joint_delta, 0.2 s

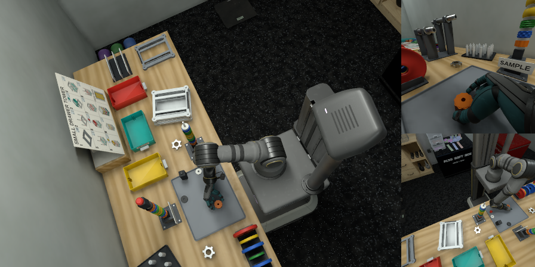R joints 11 57 -16 125 96 69 -120, 341 40 763, -26 66 -70, 93 36 0, 30, tips 13 10 105, 13 68 105, 6 37 62. Torso joints 555. Base. Camera 290 330 2268, -1 -40 -92, -91 38 -16

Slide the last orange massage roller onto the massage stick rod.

R501505501496502500498501t500500500i500500500m500500500 B500500500
